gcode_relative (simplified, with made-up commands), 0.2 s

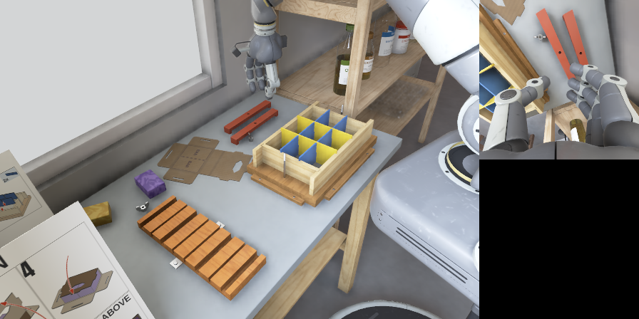R 705 -20 145, 5 -2 -100, 97 -24 5, 34, tips 0 -30 176, 30 28 178, 0 28 178, -30 28 178. Camera -114 569 675, 67 -39 -62, -55 -84 -6

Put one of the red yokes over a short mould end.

G91 G1 X44.5 Y10.8 Z-3.6 A0.0 B0.5 C16.4 S33.7
